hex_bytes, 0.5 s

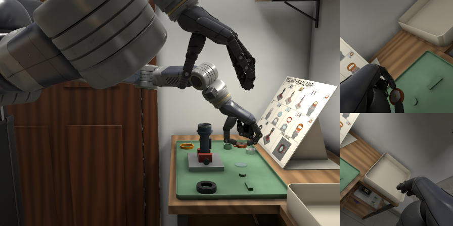R 82 56 581, 0 100 0, 100 0 -1, 96, tips 15 -12 123, 21 106 124, 4 106 125, -13 107 122, -28 104 102. L 208 275 883, 1 100 0, -98 1 17, 17, tips 17 -25 107, 17 -68 108, 6 -45 65, -10 -42 58, -22 -41 52. Base. Camera 372, 0 19 98, 100 2 0

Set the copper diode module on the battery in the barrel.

800800800800800800000800800800800800800800800800800800800800800800558B825437F17F93A6FC6800800800800800800800800800800800800800800800800800800
